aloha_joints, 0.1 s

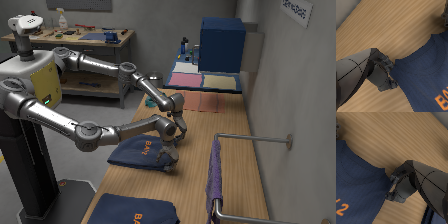R joints 66 25 -60 59 66 -84 49, 737 -125 850, -55 6 -83, 83 -8 -55, 36, tips 14 25 134, 25 76 135, 6 77 135, -11 77 131. L joints 77 22 -82 49 84 -70 37, 761 103 851, -51 6 -86, -85 9 52, 35, tips 14 -25 134, 25 -76 135, 6 -76 135, -11 -76 131. Torso joints 741. Base. Camera 885 -1125 1749, -11 85 -51, 99 13 1
[1.345, 0.386, -1.431, 0.862, 1.475, -1.224, 0.647, 0.34, 0.014, -0.025, 0.134, 0.025, -0.076, 0.135, 0.006, -0.076, 0.135, -0.011, -0.076, 0.131, 1.156, 0.430, -1.056, 1.026, 1.148, -1.463, 0.858, 0.34, 0.014, 0.025, 0.134, 0.025, 0.076, 0.135, 0.006, 0.077, 0.135, -0.011, 0.077, 0.131, 0.741, 0.000, 0.000, 0.000]

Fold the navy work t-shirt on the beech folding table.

[1.347, 0.421, -1.432, 0.915, 1.440, -1.187, 0.677, 0.34, 0.014, -0.025, 0.134, 0.025, -0.076, 0.135, 0.006, -0.077, 0.135, -0.011, -0.076, 0.132, 1.143, 0.472, -1.063, 1.110, 1.095, -1.424, 0.905, 0.35, 0.014, 0.025, 0.134, 0.025, 0.077, 0.136, 0.006, 0.077, 0.135, -0.011, 0.076, 0.132, 0.742, 0.000, 0.000, 0.000]
